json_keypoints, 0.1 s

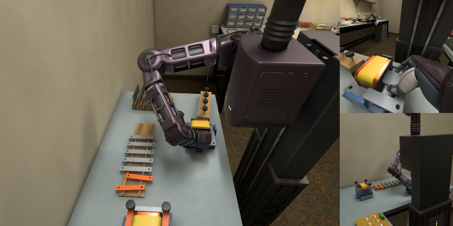R 180 -53 72, 0 -58 -81, -100 1 0, 22, tips 13 16 105, 13 63 105, 6 38 53, -9 36 47, -18 35 43. Base. Camera 279 477 662, 4 -75 -66, -100 -6 1
{"arm": {"points": [179.9, 17.1, 170.0, 200.6, -52.9, 72.5, 158.6, -52.5, 72.4], "thumb": [13.1, 15.9, 104.7], "index": [12.8, 63.3, 105.5], "middle": [5.7, 37.8, 52.9], "ring": [-8.7, 36.0, 47.0], "little": [-18.3, 34.9, 42.8]}, "base": [0.0, 0.0, 0.000]}

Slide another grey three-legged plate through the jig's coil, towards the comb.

{"arm": {"points": [180.0, 6.5, 169.8, 193.7, -63.5, 72.2, 165.5, -63.2, 72.2], "thumb": [13.0, 17.4, 104.2], "index": [12.7, 61.8, 105.0], "middle": [5.7, 37.9, 52.8], "ring": [-9.0, 35.3, 47.5], "little": [-18.0, 35.0, 43.0]}, "base": [-0.1, 0.0, 0.000]}
